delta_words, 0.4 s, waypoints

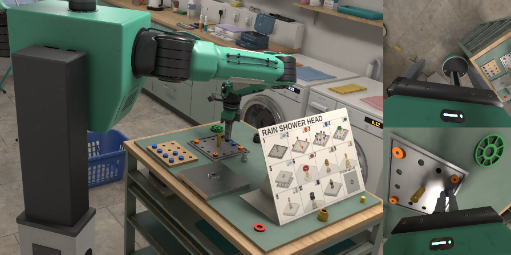R 206 792 1713, 0 100 0, 35 0 94, 9. L -407 431 1856, 0 100 0, 96 0 -27, 110. Base. Camera 837, 3 41 91, 100 -7 0

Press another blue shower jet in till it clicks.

R left 1 down 14 near 1 tipaway 0 open 1 L right 0 B500500500
